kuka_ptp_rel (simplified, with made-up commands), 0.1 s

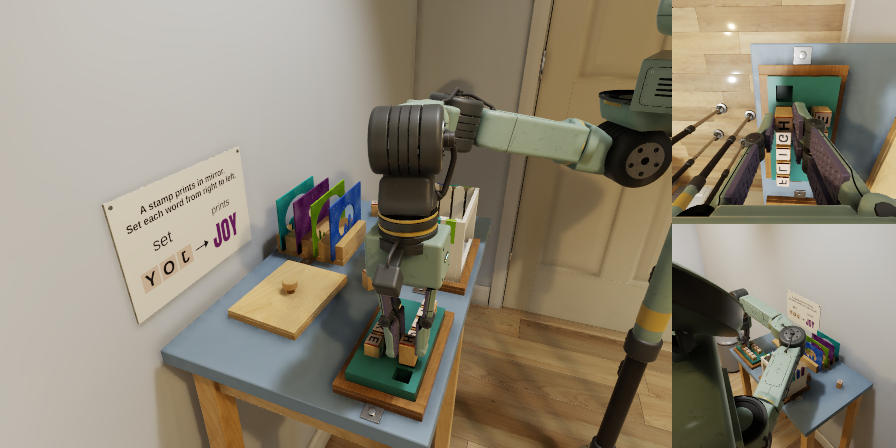R joints -42 102 -85 72 -77 98 9, 328 595 65, -5 -1 -100, 96 29 -5, 19. Torso joints 554. Base. Camera 118 951 420, 60 -67 -44, -75 -66 -3

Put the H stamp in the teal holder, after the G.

PTP_REL {A1 0.00, A2 -0.13, A3 -0.41, A4 0.45, A5 -0.43, A6 -0.34, A7 0.28}
GRIP(14.6)
